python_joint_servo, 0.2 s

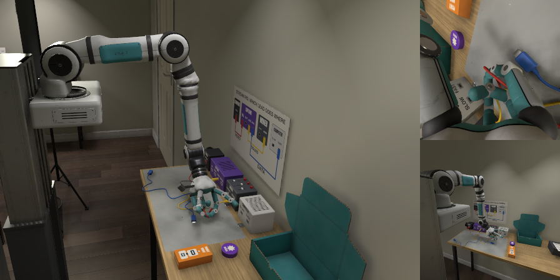R joints 3 75 98 88 -41 -154, 518 -191 31, 8 -66 -74, 52 66 -54, 84, tips 0 -124 124, 3 -5 137, -12 -17 93, -6 1 138, -111 -36 130. Torso joints 947. Base. Camera 178 -1149 745, 30 88 -37, 95 -30 5
arm.servo_j([0.057, 1.314, 1.710, 1.529, -0.720, -2.685])
arm.gripper.move(0.084)
arm.move_thumb(0.000, -0.124, 0.124)
arm.move_index(0.003, -0.005, 0.137)
arm.move_middle(-0.012, -0.017, 0.093)
arm.move_ring(-0.006, 0.001, 0.138)
arm.move_little(-0.111, -0.036, 0.130)
torso.move(0.947)
base.move(0.000, 0.000, 0.000)

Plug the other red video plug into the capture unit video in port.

arm.gripper.move(0.086)
arm.move_thumb(0.000, -0.125, 0.123)
arm.move_index(-0.009, 0.003, 0.125)
arm.move_ring(0.006, -0.008, 0.127)
arm.move_little(-0.112, -0.036, 0.129)
